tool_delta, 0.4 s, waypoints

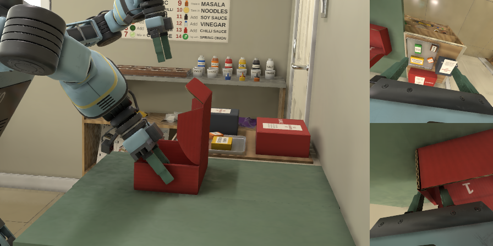R -23 350 1103, 64 77 -8, 13 -1 99, 36. L -58 127 1594, 25 97 -4, 14 0 99, 110. Base. Camera 1192, 1 20 98, 100 -4 0

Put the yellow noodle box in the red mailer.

R477492438494504477509 L500500500 B500500500
